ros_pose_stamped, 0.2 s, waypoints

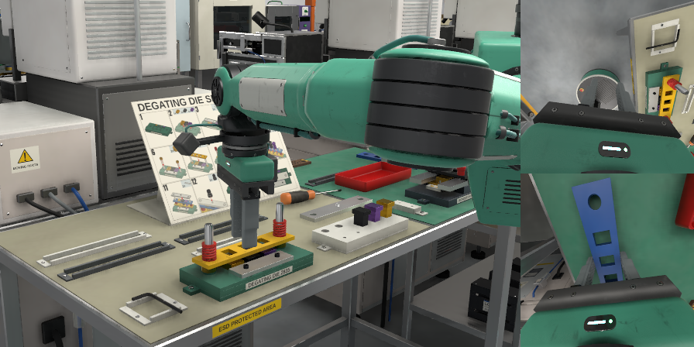R 351 -854 12, -1 0 -100, 44 90 0, 48. L 452 352 180, 0 0 -100, 61 -79 0, 35. Base. Camera 181 1216 522, 27 -93 -27, -96 -28 1
right_pose: {position: {x: 0.3506, y: -0.8544, z: 0.0124}, orientation: {x: -0.228, y: -0.974, z: 0.001, w: 0.002}}
right_gripper: {position: 0.0477}
left_pose: {position: {x: 0.4523, y: 0.3522, z: 0.1805}, orientation: {x: -0.947, y: -0.321, z: -0.001, w: 0.002}}
left_gripper: {position: 0.0353}
base: {forward: 0.0000, left: 0.0000, turn_left: 0.000}

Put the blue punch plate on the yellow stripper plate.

right_pose: {position: {x: 0.3504, y: -0.8547, z: 0.0217}, orientation: {x: -0.228, y: -0.974, z: 0.001, w: 0.002}}
right_gripper: {position: 0.0376}
left_pose: {position: {x: 0.4523, y: 0.3522, z: 0.1805}, orientation: {x: -0.947, y: -0.321, z: 0.000, w: 0.001}}
